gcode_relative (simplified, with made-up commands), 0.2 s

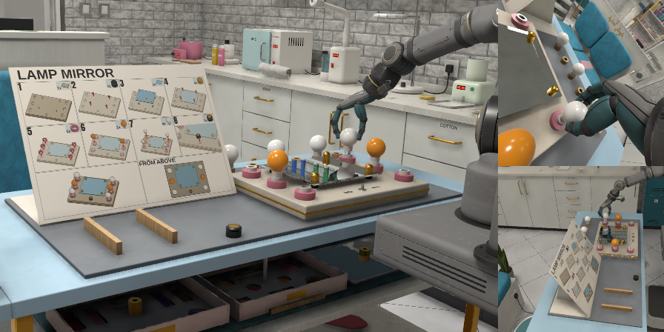R 551 -95 950, -1 -1 -100, 88 48 -1, 36, tips 12 14 105, 20 63 105, 4 63 105. Base. Camera -549 951 1234, 80 -55 -24, -56 -83 4

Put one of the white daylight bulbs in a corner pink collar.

G91 G1 X-0.3 Y-0.5 Z-0.5 A-0.2 B-0.2 C-19.3 S21.4
